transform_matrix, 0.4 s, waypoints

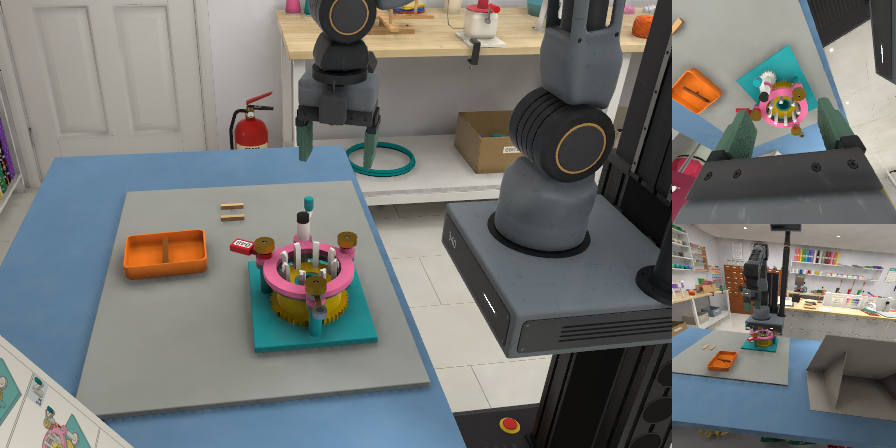R 391 24 213, 0 -1 -100, -93 36 0, 76. Base. Camera 529 799 573, -15 -84 -52, -99 16 3
matrix: -0.356 -0.935 -0.002 0.391 -0.935 0.356 -0.006 0.024 0.007 0.000 -1.000 0.213; gripper: 0.076
base: 0.000 0.000 0.000

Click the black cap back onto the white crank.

matrix: -0.356 -0.934 -0.008 0.389 -0.934 0.356 -0.007 0.024 0.009 0.005 -1.000 0.215; gripper: 0.094
